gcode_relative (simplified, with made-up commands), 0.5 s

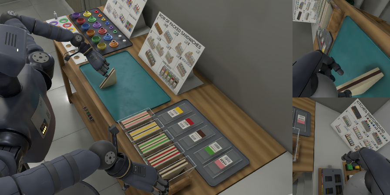R 492 -275 302, 0 0 -100, 100 0 0, 96, tips 15 -12 123, 21 106 124, 4 106 125, -13 107 122, -28 104 102. L 280 501 99, 43 25 -87, -50 86 0, 20, tips 15 -22 124, 15 -72 125, 6 -43 74, -10 -40 66, -21 -39 60. Base. Camera 492 -704 1111, 1 71 -71, 100 -1 0

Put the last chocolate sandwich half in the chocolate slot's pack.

T2 G91 G1 X5.5 Y3.7 Z-24.1 A0.0 B0.0 C0.0 S19.9
